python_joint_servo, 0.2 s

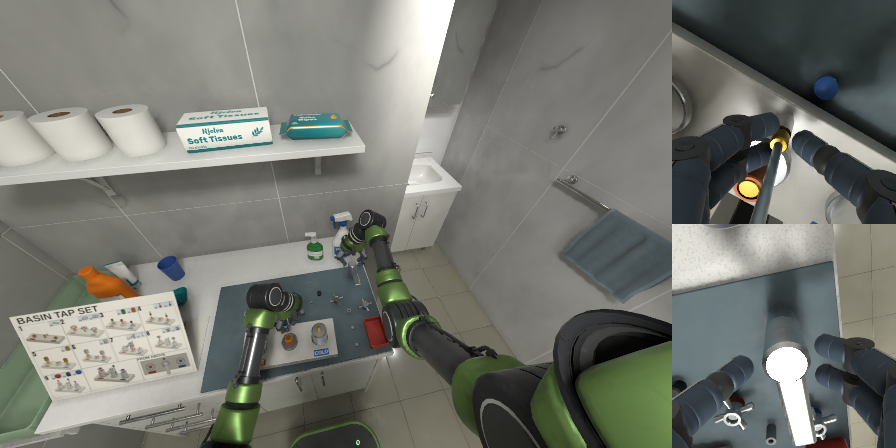R joints 3 32 70 38 -97 99, 663 -193 1029, 0 -4 -100, -11 -99 4, 42, tips 0 -30 146, 12 29 147, -12 29 147. L joints -16 2 106 25 -88 131, 471 80 991, -5 14 -99, 36 -92 -15, 10, tips 0 14 145, 12 -12 146, -12 -13 146. Torso joints 781. Base. Camera 116 -16 1792, 71 -14 -69, -19 -98 0
right.servo_j([0.056, 0.556, 1.219, 0.659, -1.696, 1.732])
right.gripper.move(0.042)
right.move_thumb(0.000, -0.030, 0.146)
right.move_index(0.012, 0.029, 0.147)
right.move_middle(-0.012, 0.029, 0.147)
left.servo_j([-0.276, 0.038, 1.856, 0.431, -1.539, 2.283])
left.gripper.move(0.010)
left.move_thumb(0.000, 0.014, 0.145)
left.move_index(0.012, -0.012, 0.146)
left.move_middle(-0.012, -0.013, 0.146)
torso.move(0.781)
base.move(0.000, 0.000, 0.000)

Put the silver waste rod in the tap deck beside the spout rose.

right.servo_j([0.056, 0.550, 1.188, 0.656, -1.665, 1.708])
right.gripper.move(0.033)
right.move_thumb(0.000, -0.025, 0.146)
right.move_index(0.012, 0.024, 0.147)
right.move_middle(-0.012, 0.024, 0.147)
left.servo_j([-0.276, 0.046, 1.881, 0.431, -1.569, 2.297])
left.gripper.move(0.052)
left.move_thumb(0.000, 0.035, 0.146)
left.move_index(0.012, -0.036, 0.146)
left.move_middle(-0.012, -0.035, 0.147)
